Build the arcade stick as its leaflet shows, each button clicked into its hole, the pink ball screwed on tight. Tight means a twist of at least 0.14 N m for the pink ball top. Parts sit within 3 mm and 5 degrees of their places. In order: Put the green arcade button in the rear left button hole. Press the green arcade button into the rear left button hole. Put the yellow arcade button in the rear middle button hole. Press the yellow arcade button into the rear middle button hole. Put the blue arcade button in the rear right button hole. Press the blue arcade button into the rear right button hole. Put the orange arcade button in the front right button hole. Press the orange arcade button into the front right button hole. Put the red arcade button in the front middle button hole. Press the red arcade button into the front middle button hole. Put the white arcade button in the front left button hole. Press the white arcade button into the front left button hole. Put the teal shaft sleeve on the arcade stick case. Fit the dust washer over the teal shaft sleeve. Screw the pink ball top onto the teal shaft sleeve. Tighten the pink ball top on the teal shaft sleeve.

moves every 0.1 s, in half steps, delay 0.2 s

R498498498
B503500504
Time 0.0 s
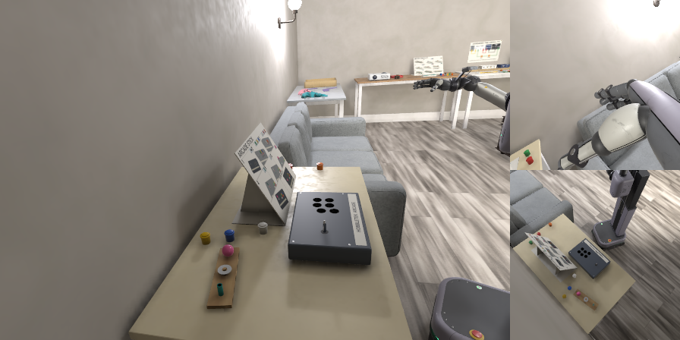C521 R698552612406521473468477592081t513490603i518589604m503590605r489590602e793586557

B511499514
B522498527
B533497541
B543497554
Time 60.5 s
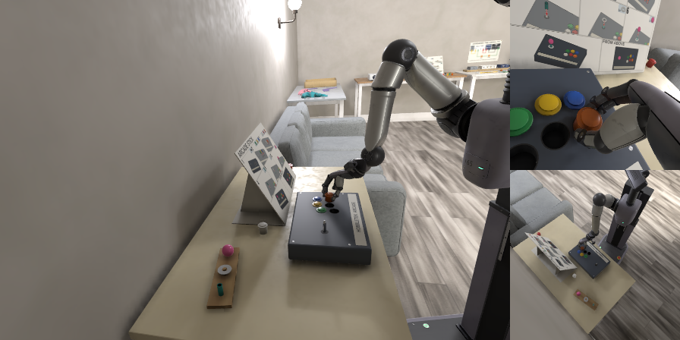C521 R554617479462590480454501589023t513521604i520556605m505557605r492536547e603508476

Rt500504500i500498500m500498500
Rt500499500i500501500m500501500
Rt500498500i500502500m500502500
R499500499t500497500i500504500m500504500
Rt500496500i500504500m500505500
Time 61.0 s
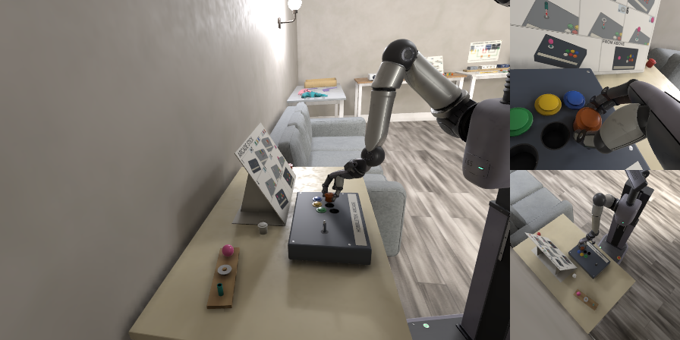C521 R554617479462590480454501589026t513519605i520557605m505558605r492536547e603508476

Ri500505500m500506500r500499504
Rm500506501r500498505
Rr500498506
Rm500504501r500499505
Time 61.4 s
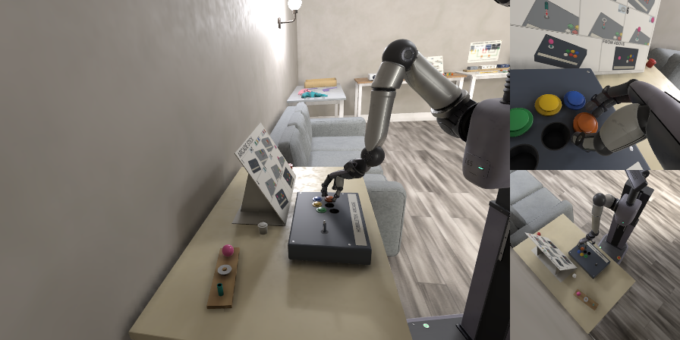C521 R554617479462590480454501589035t513515605i520563605m505563605r492535549e602508476

R501498499
R503486497499498501500r500500502
R503472494496498501500
R506468483493496501500m500499500r500500501
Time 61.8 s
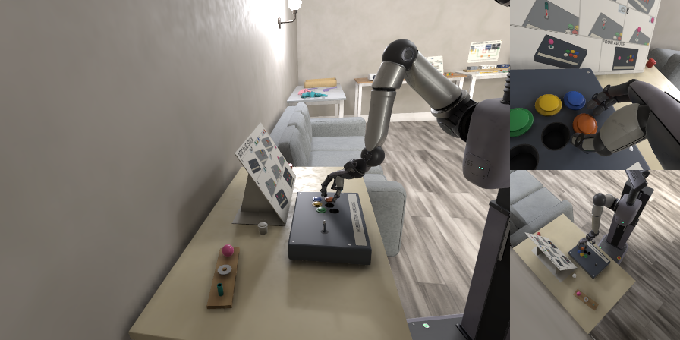C521 R554617479462590480454501589037t513515605i520564605m505566605r492534554e603508476

R511476471492496500500m500498500
R511490465492496500500m500497500
R508504468493496501500
R506514478
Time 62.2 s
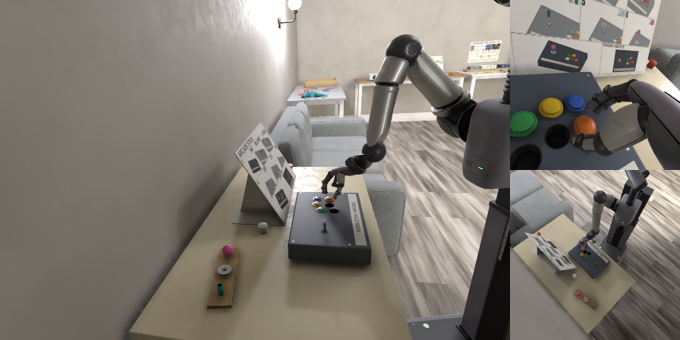C521 R555613476462589476452503588037t513515605i520564605m505566606r492534555e606504477

R505520487
R503522494
R503522497
R502522496
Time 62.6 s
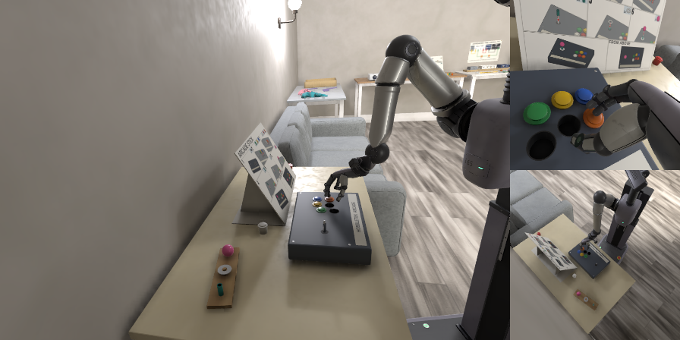C521 R556614473462588473451505587036t513515605i520564605m506564605r492534555e605506477

R502518496497500497500m499501501
R502518496
Rm498501503
Rm498501503
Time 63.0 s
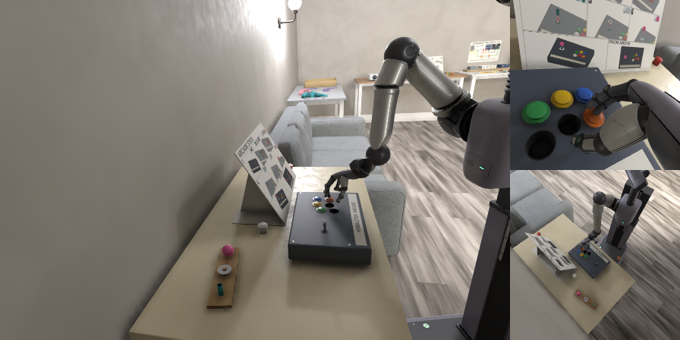C521 R556615473461588474451504587036t513515605i520564605m507564603r492534555e604507477

Rm498502504
R501512499t500496500i500504500m497506504
R500490506m497507504
R498466521497502497500m497508504
R491462555497508497500m496508503
R488464587499512501500m499504500
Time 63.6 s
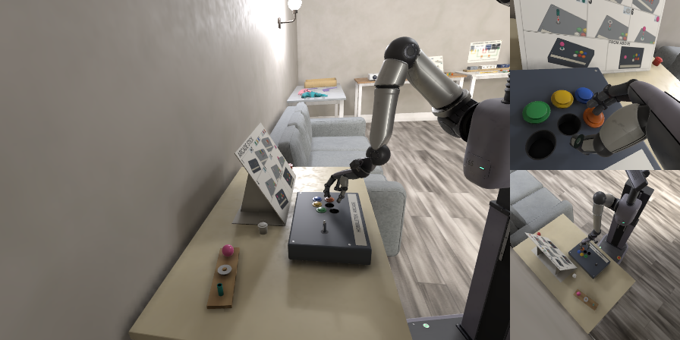C521 R556615473462588474450504587041t513512605i520567605m506564605r492534555e605505478

R486480614500514503500m501498498
R483492628500516503500m502497498
R481500638501518504500
R481504641503520503500
